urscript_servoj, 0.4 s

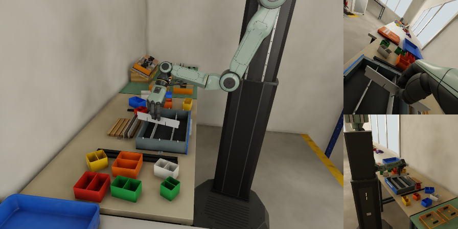R joints 85 11 88 40 -93 -80, 253 -443 132, 6 -2 -100, 100 -2 6, 0, tips 19 48 148, 31 64 150, 8 64 150, -14 51 67. Torso joints 832. Base. Camera 1214 -26 653, -85 -30 -43, -35 94 4
servoj([1.4920, 0.1943, 1.5423, 0.7026, -1.6220, -1.3982])
rq_move(255)
set_thumb([0.019, 0.048, 0.148])
set_index([0.031, 0.064, 0.150])
set_middle([0.008, 0.064, 0.150])
set_ring([-0.014, 0.051, 0.067])
set_torso([0.832])
set_base([0.000, 0.000, 0.0000])

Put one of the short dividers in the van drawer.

servoj([1.4691, 0.1886, 1.5190, 0.7251, -1.7582, -1.5824])
set_thumb([0.021, 0.062, 0.143])
set_index([0.029, 0.055, 0.147])
set_middle([0.007, 0.058, 0.147])
set_ring([-0.013, 0.051, 0.067])
set_base([0.000, 0.000, -0.0002])
